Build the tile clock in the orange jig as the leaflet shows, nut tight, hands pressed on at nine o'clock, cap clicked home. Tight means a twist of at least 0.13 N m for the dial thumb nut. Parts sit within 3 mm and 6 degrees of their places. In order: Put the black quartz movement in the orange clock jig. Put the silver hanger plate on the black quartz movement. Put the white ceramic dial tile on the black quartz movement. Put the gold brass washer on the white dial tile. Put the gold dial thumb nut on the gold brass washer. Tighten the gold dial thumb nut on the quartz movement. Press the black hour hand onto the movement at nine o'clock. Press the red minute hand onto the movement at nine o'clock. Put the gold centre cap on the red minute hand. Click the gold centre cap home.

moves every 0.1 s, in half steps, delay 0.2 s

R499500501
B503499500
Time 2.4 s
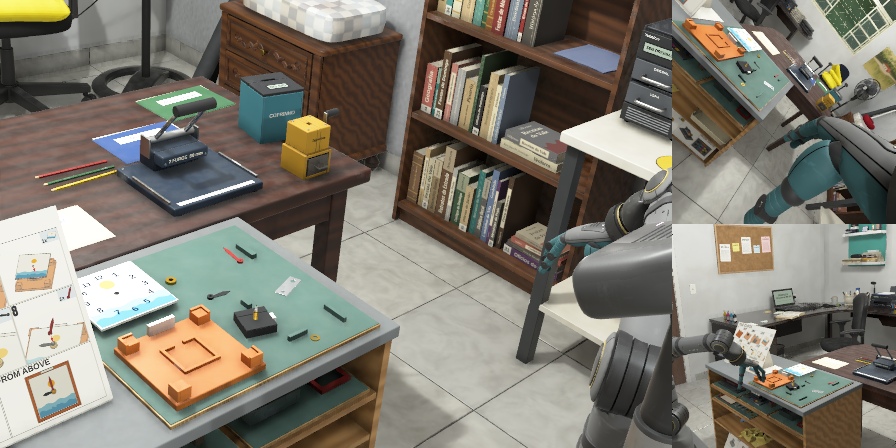C529 R607683548500600500433500575080t513490603i518589604m503590605e599657460

B511497501
B523493501
B534489502
B544487502
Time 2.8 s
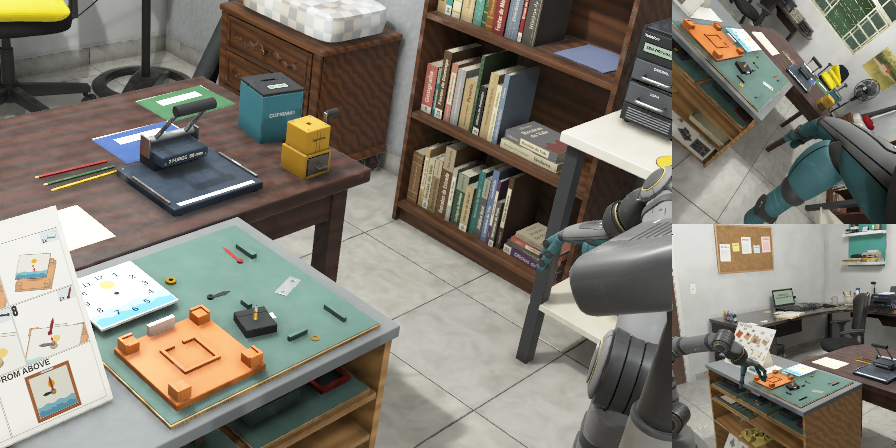C529 R605683550500600500433500574080t513490603i518589604m503590605e599657462

B551485503
B558483503
B562481503
B564480503
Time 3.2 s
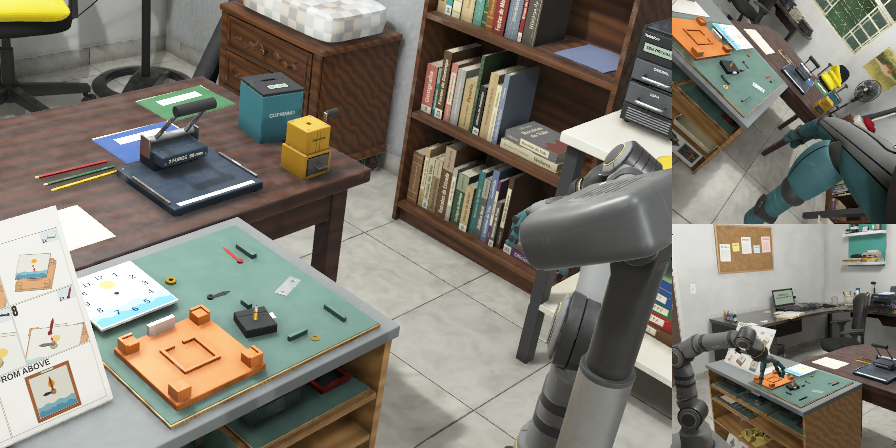C529 R594683572500600500433500574080t513490603i518589604m503590605e588657485

B563481503
B561482503
B557483503
B550485503
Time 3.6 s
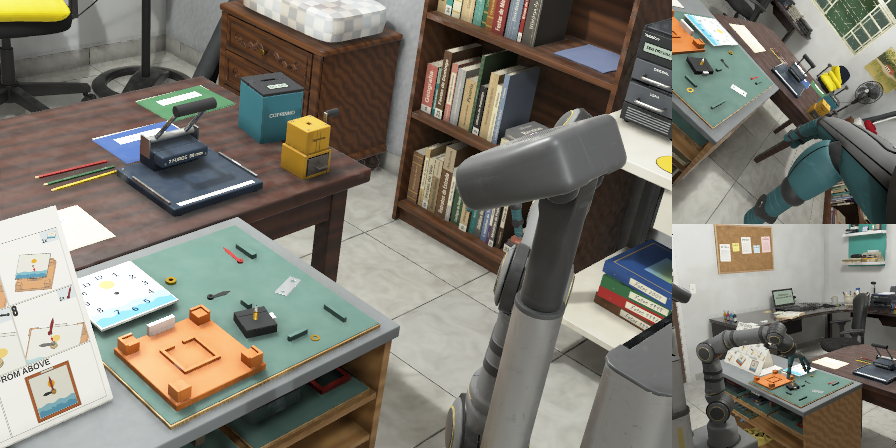C529 R581683598500600500432500573080t513490603i518589604m503590605e576657510

B542487502
B532490502
B521493501
B510497500
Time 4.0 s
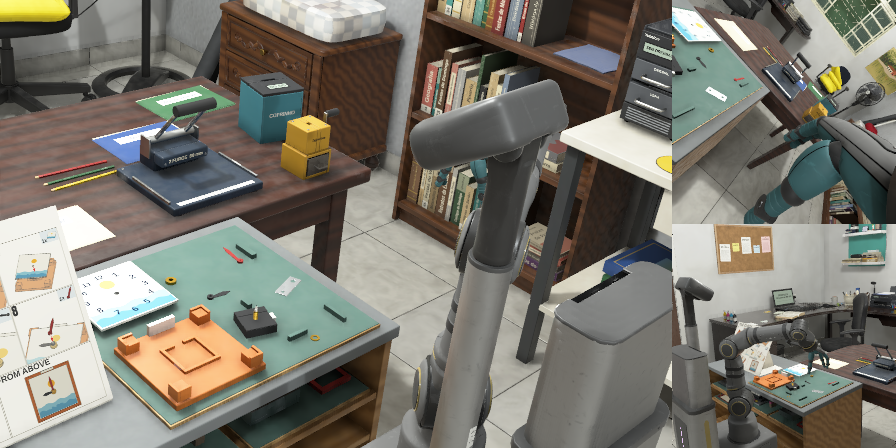C529 R572683616500600500431500573080t513490603i518589604m503590605e567657528

hold
hold
hold
hold
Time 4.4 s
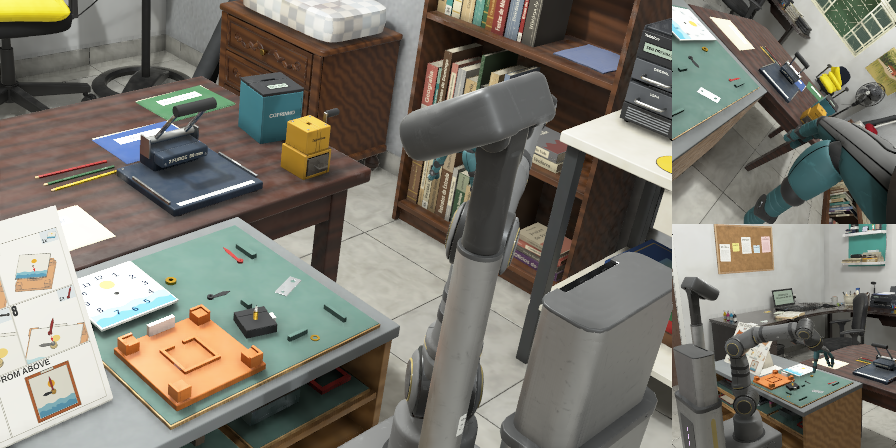C529 R571683618500600500431500573080t513490603i518589604m503590605e566657530

hold
R499496501
R499488501e500488500
R499474501e500474500
R499460501e500458500
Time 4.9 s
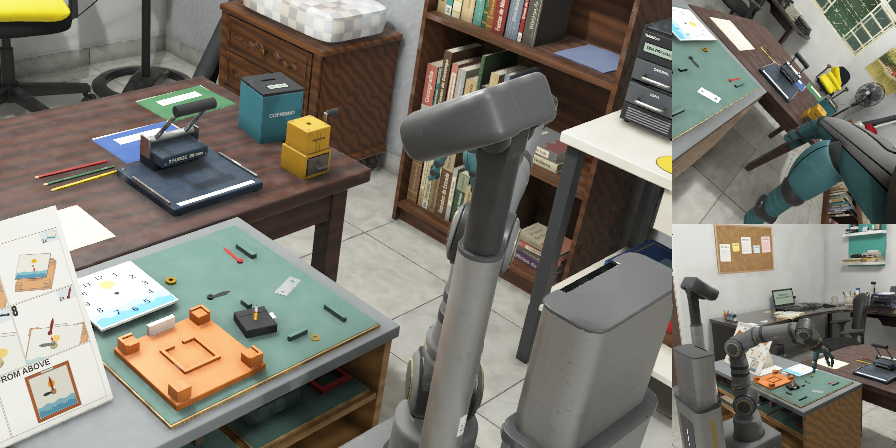C529 R571682618500600500432500573080t513490603i518589604m503590605e566657530

R501448501e500448500
R501436501e500444503
R501432501e500442503
R499436501e500442503
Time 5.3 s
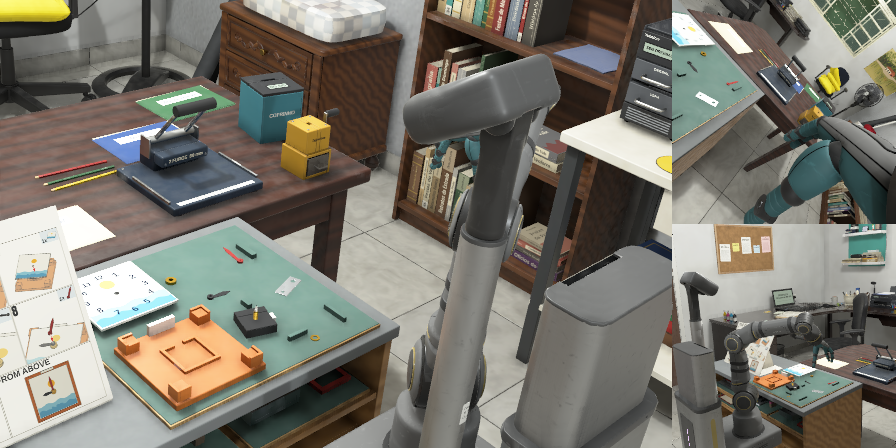C529 R571676618500600500431500573080t513490603i518589604m503590605e566652530

R499440501e500442500
R499442501e500442500
R499442501e500442500
R499440501e500442500
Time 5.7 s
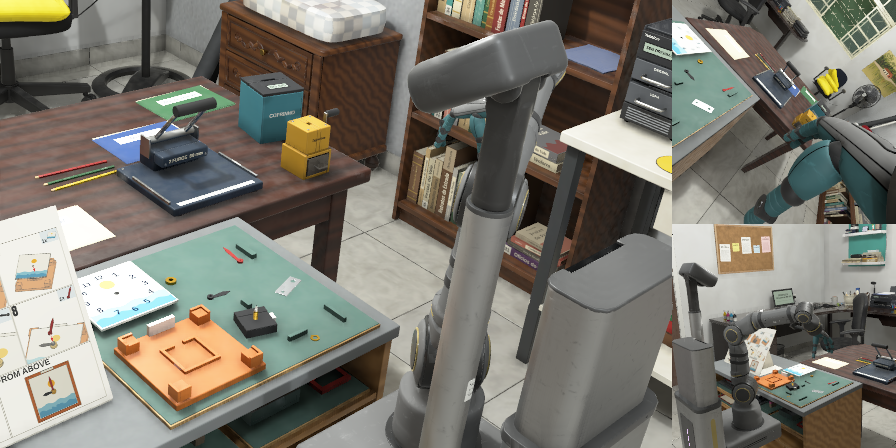C529 R571665618500600500432500573080t513490603i518589604m503590605e566641530

R499440501e500442500
R500442503e500442500
R500444503e500442500
R500442503e500442500
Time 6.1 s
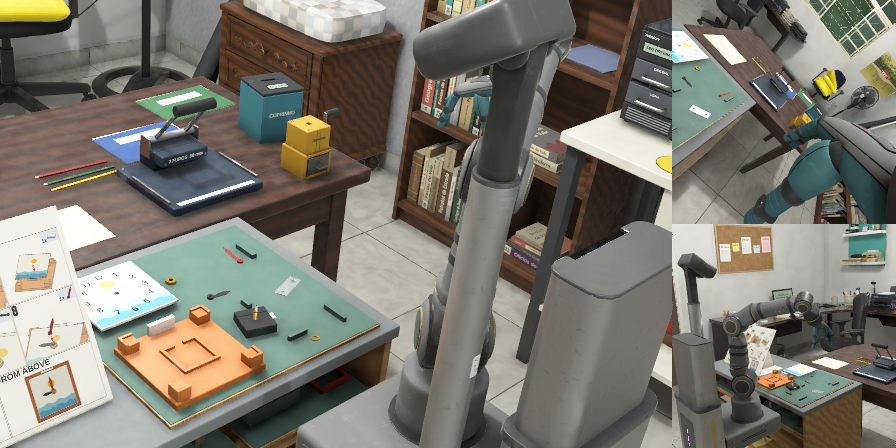C529 R571656618500600500431500573080t513490603i518589604m503590605e566634530

R499442501e500442500
R499442501e500442500
R499442501e500442500
R499442501e500442500
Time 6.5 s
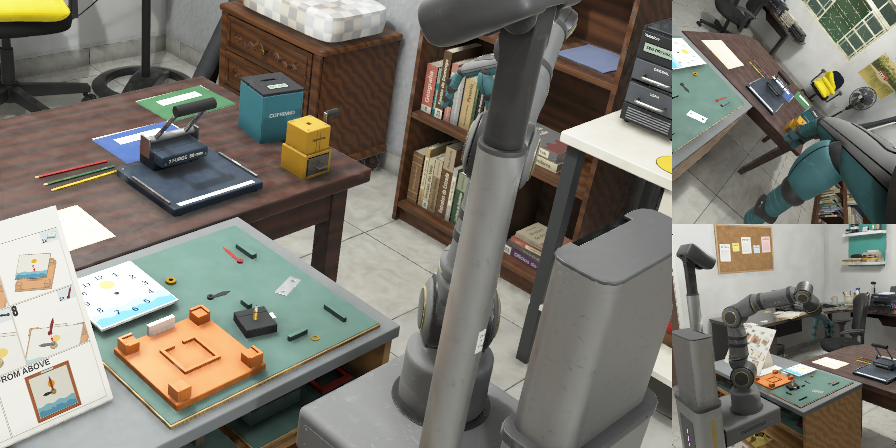C529 R571646618500600500431500573080t513490603i518589604m503590605e566623531

R499444501e500442500
R499444501e500442500
R500444503e500442500
R500448503e500442497
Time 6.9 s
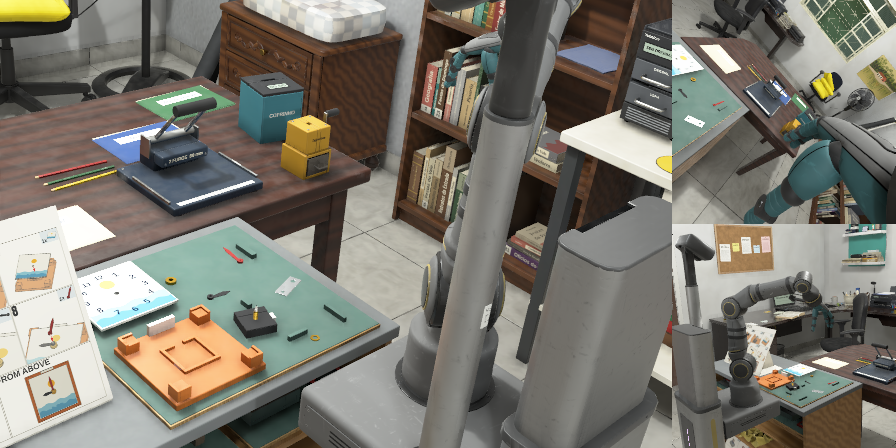C529 R571637618500600500431500573080t513490603i518589604m503590605e566614531

R500458503e500446497
R500472500e499460496
Re500478497
hold
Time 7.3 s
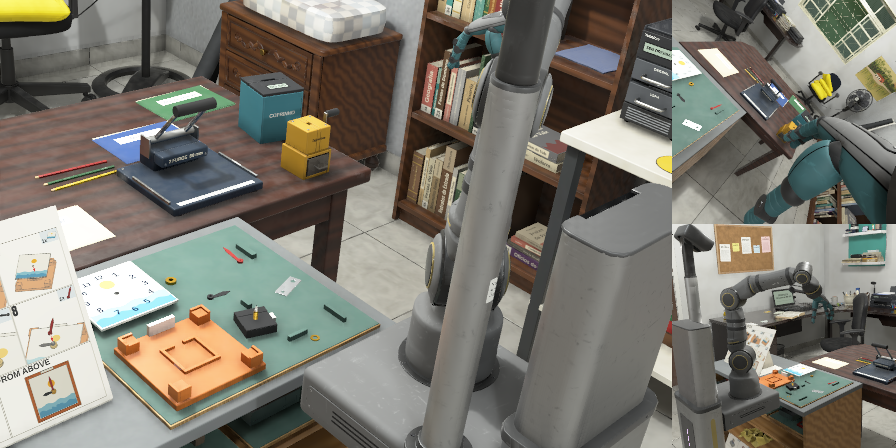C529 R571630618500600500431500573080t513490603i518589604m503590605e566605530

hold
hold
E500501
E494514
E485539
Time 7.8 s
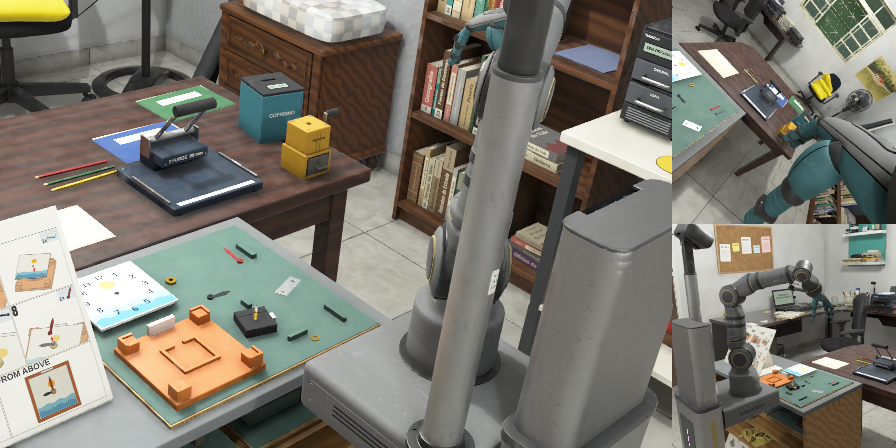C529 R571630618500600500431500573080t513490603i518589604m503590605e566604530

E474565
E470576
E475563
hold
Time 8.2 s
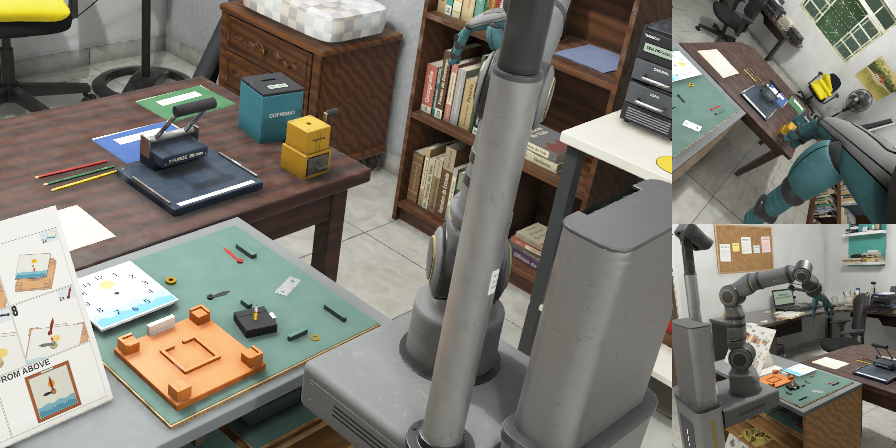C529 R571629618500600500431500573080t513490603i518589604m503590605e566604530

hold
hold
hold
hold
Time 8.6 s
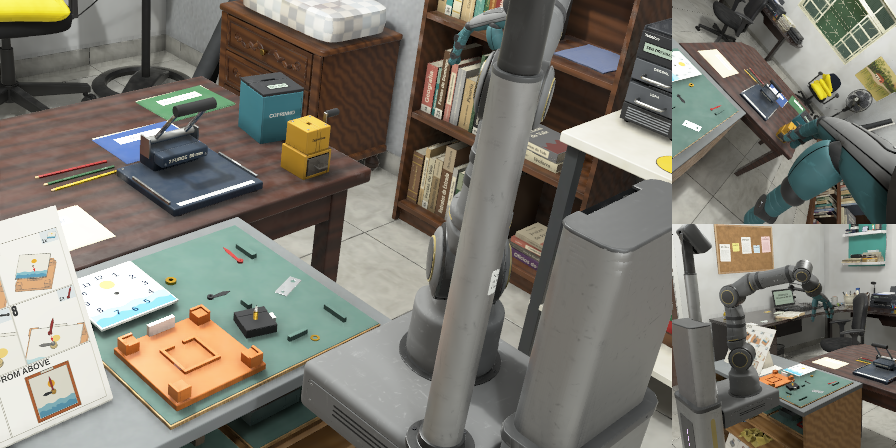C529 R571629618500600500431500573080t513490603i518589604m503590605e566604530

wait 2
Rm500499500
Ri498500500m500487500
Ri497500500m500460488
Ri496500500m501454471
Ri497500500m502466461
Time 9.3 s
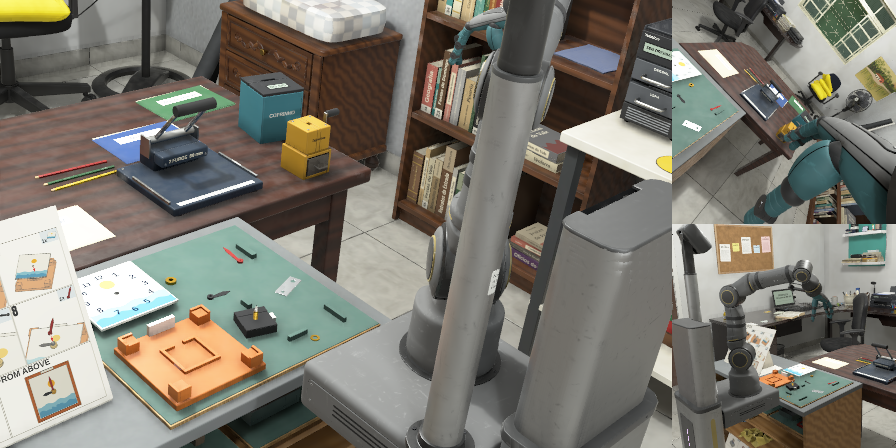C529 R571629618500600500431500573078t513490603i516589604m503571604e566604530

Rm502485470
Rm501496485
hold
hold
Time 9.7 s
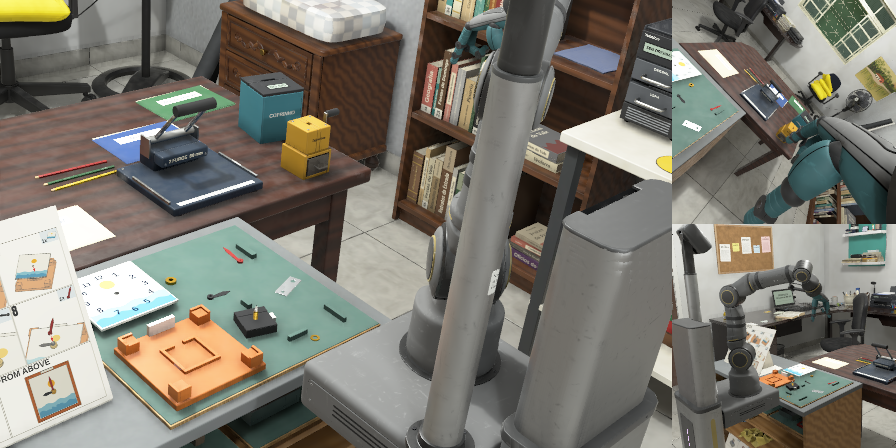C529 R571629618500600500431500573061t513489603i513589604m505537564e566604530

R496502505
R486516515498498499500
R465540533498494496500
R436574554496490492500
R404612570494486491500
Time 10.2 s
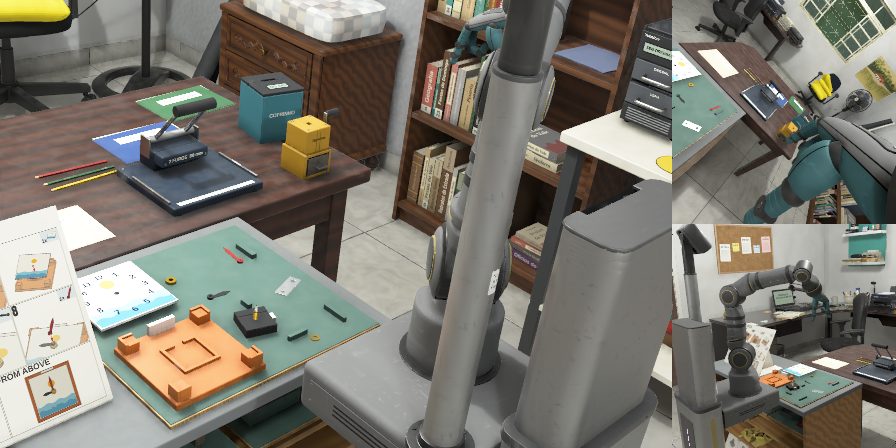C529 R570631619500600500431500573061t513490603i513589604m505537563e566604531

R372648576494480491500
R344682567494474491500
R321708545494470491500e484510578
R303722511496466492500e487514580
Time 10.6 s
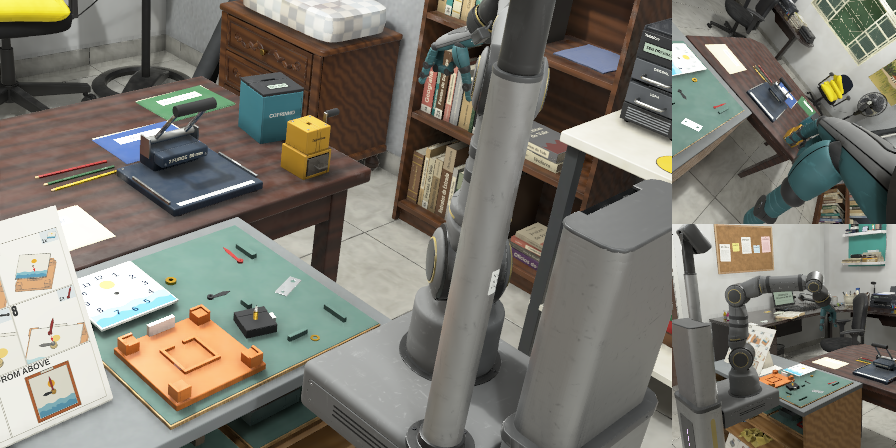C529 R558645627505600497427505568061t513490603i513589604m505537563e565604537

R297720474498464496500e492518580
R296706435500462503500e496520578
R307676404503462510500e500522570
R327642384503464512500e500522563
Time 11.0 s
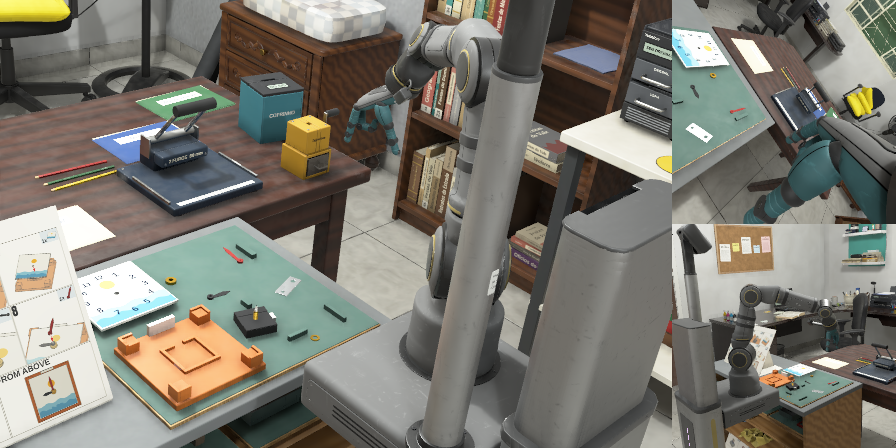C529 R526682631511599495415512552061t513490603i513589604m505537563e563607552

R352606380504470515500e505522554
R381572389504474515500e505520544
R410544410504480515500e507516533
R442524438e506510522
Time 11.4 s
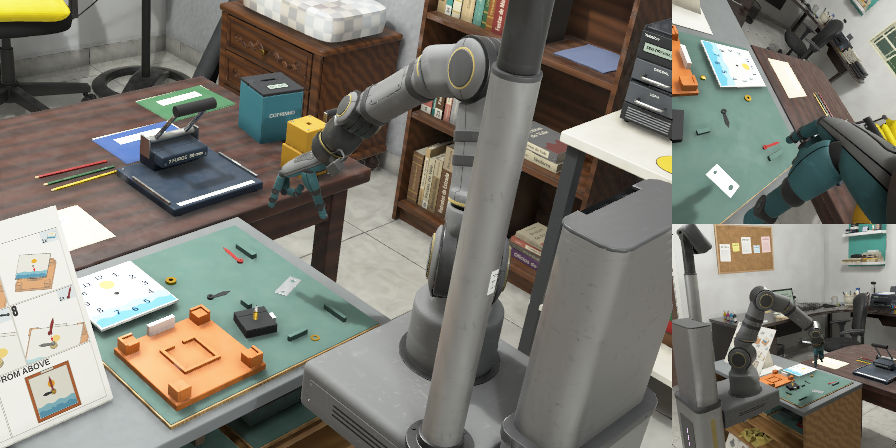C529 R499705614506600498407506535061t513490603i513589604m505537563e563610561

R470512467502494507500e505506514
hold
hold
R498500499
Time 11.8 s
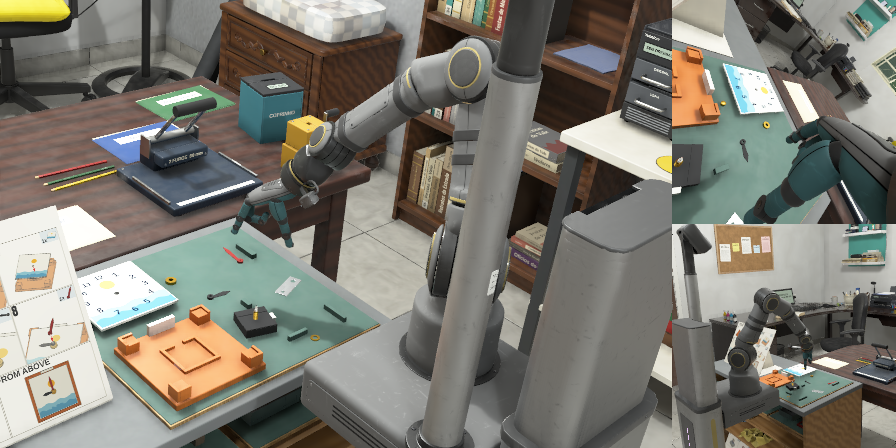C529 R490709605501600500404501529061t513490603i513589604m505537563e563611564

hold
hold
R502512484500510500500t500502501i500498501
R504526468499524502500t500508501i499492501
R505544444499544502500t500510498i499489497
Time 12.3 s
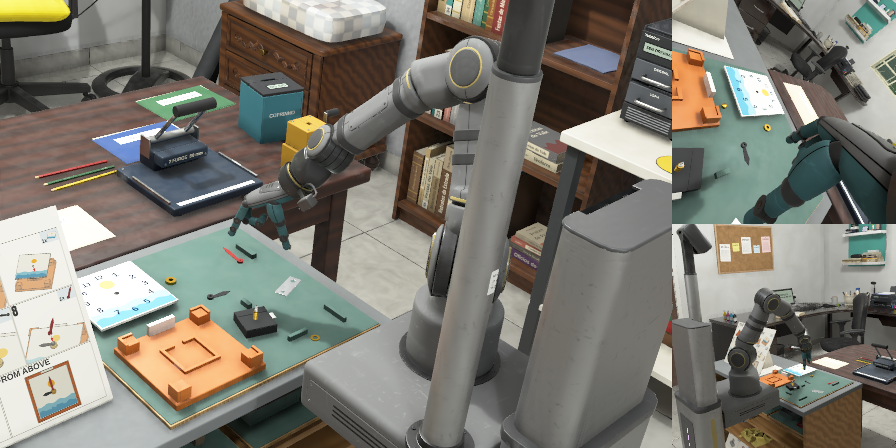C529 R489709604500600500404500529060t513490603i513589604m505537563e563611564

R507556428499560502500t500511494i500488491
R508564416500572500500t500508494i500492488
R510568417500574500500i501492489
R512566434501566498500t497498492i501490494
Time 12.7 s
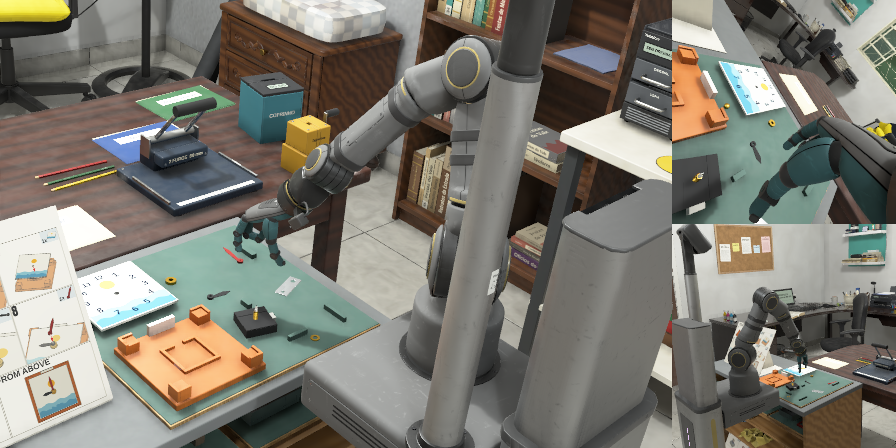C529 R490716595499600499414500551039t514504603i513573600m505537563e558610561

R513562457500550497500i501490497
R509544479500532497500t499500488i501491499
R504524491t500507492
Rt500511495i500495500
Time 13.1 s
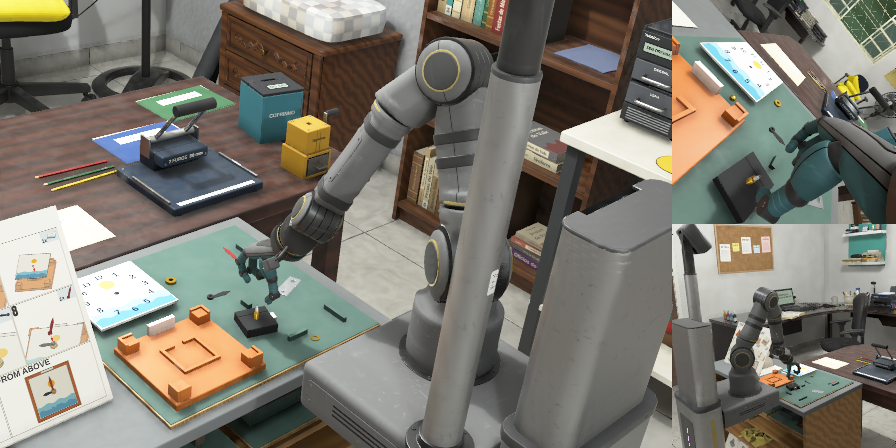C529 R491726585499600499436500577030t513507597i514562592m505537563e550613564

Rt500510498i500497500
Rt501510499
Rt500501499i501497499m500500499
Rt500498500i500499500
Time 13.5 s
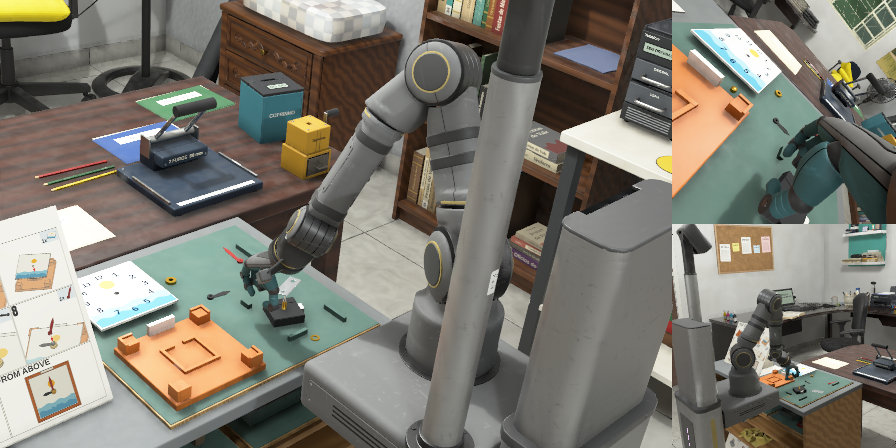C529 R492728584500600499439500580016t513517591i514556591m505537563e549614565

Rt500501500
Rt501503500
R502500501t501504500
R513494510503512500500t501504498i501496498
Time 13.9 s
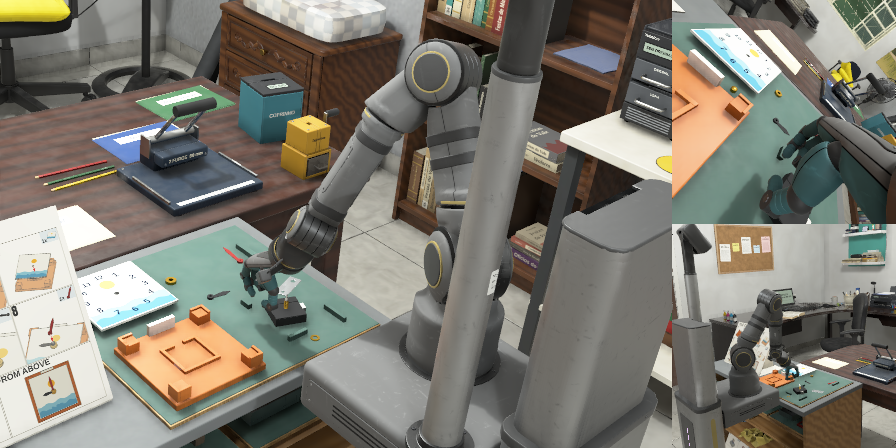C529 R492728584500600499439500579014t514520591i514555591m505537562e549614565

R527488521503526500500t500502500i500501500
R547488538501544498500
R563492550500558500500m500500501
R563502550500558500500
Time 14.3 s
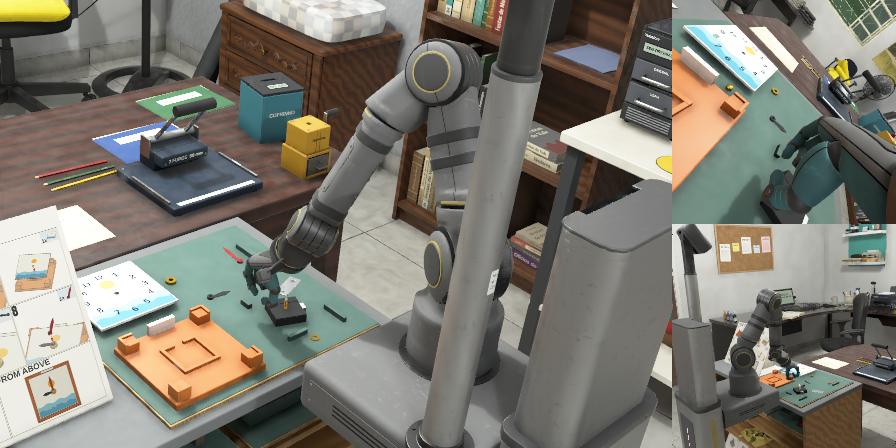C529 R494727586500600500445500584009t515523590i515554591m505537562e550612563

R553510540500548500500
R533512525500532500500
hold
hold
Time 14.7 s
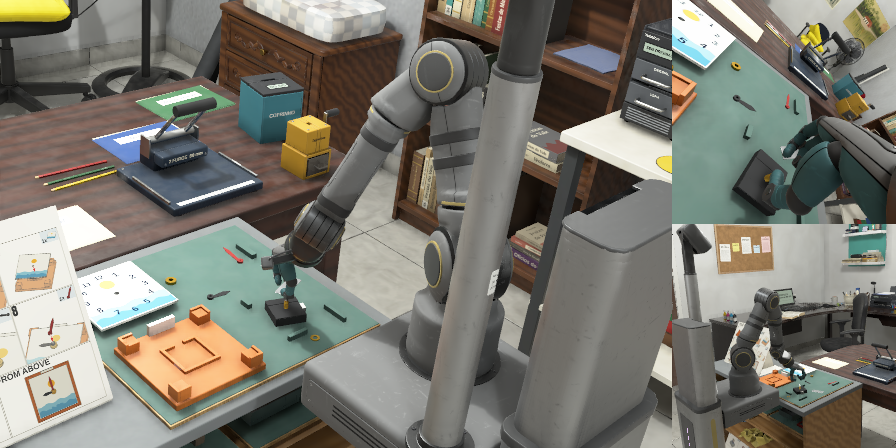C529 R503728593500600500472500596010t514523590i515556591m505537563e551612563

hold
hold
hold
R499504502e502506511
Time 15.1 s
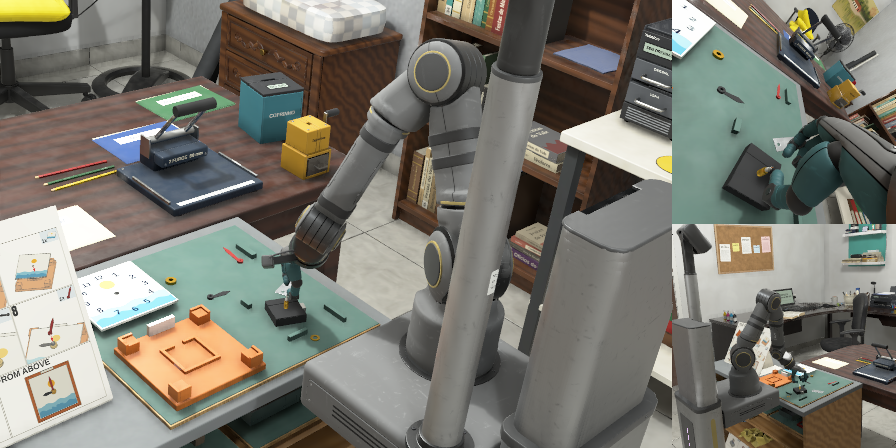C529 R504728594500600500477500597010t514523590i515556591m505537563e550613564

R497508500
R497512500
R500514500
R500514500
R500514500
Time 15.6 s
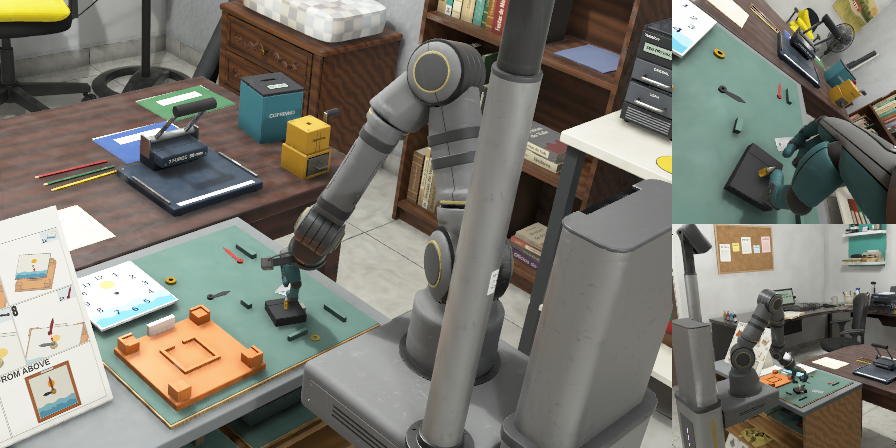C529 R504729594500600500477500597010t514523590i515556591m505537563e550614566

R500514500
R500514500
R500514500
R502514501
